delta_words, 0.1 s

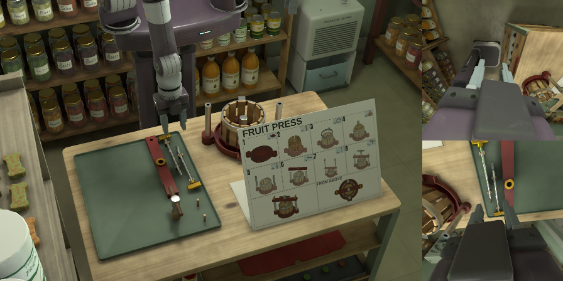R -106 1148 1248, 5 100 -7, -93 2 -36, 45. L 286 1036 1752, -1 100 0, 20 0 -98, 36. Base. Camera 2173, 0 69 72, 100 -1 0

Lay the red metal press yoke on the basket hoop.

R left 29 down 49 near 24 tipaway 3 cw 2 tipleft 2 L right 0 tipaway 0 B500500500
